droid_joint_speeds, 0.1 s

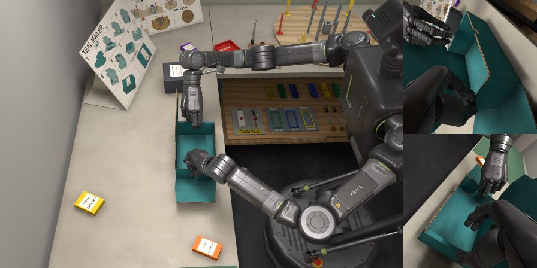R joints 74 19 -43 58 83 -90 -62, 603 -114 859, 1 0 -100, 0 100 0, 43, tips 15 18 125, 23 76 126, 6 76 126, -10 40 66, -21 39 60. L joints 71 33 -68 80 84 -45 -57, 625 78 805, 45 -6 -89, -8 99 -10, 0, tips 14 -39 124, 22 -50 125, 6 -54 125, -10 -43 55, -22 -42 51. Torso joints 214. Base. Camera 664 887 1922, -5 -66 -75, -100 5 2

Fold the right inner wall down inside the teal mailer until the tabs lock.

[-0.16, -0.18, -0.10, 0.01, -0.18, 0.30, 0.08, 0.54, 0.000, 0.000, 0.000, 0.000, 0.000, 0.000, 0.000, 0.000, 0.000, 0.000, 0.000, 0.000, 0.000, 0.000, 0.000, 0.00, 0.00, 0.00, 0.00, 0.00, 0.00, 0.00, 1.00, -0.007, 0.030, 0.006, -0.003, -0.024, 0.006, -0.002, -0.021, 0.006, 0.000, 0.000, 0.000, 0.000, 0.000, 0.000, 0.000, 0.000, 0.000, 0.00]
